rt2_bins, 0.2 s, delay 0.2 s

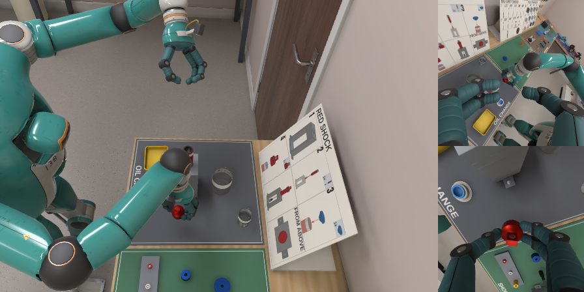R 496 -136 90, 0 0 -100, 96 -29 0, 28, tips 0 -23 145, 12 22 146, -12 22 146. L 512 56 396, 18 -76 -63, -70 -55 46, 31, tips 0 25 130, 12 -24 130, -12 -24 130. Base. Camera 543 -592 972, 7 62 -78, 100 -2 7

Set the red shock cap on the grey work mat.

0 128 128 111 128 128 125 228 128 128 128 128 128 128 128 128 128 132 113 122 146 160 164 191 128 128 128 128 128 128 128 128 128 128 128 128
